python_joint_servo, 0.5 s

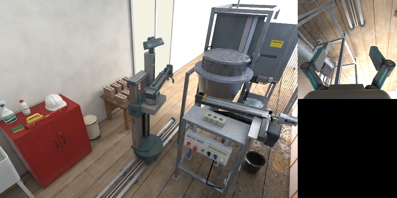R joints -89 105 29 29 -6 -99 24, 83 524 1040, 10 10 -99, -90 44 -5, 96. Torso joints 644. Base. Camera 794 -1483 2127, -39 74 -55, 89 47 0
arm.servo_j([-1.549, 1.828, 0.029, 0.029, -0.100, -1.725, 0.415])
arm.gripper.move(0.096)
torso.move(0.644)
base.move(0.000, 0.000, 0.000)

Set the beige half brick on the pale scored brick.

arm.servo_j([-1.547, 1.829, 0.029, 0.029, -0.097, -1.725, 0.414])
base.move(0.015, 0.099, 0.289)
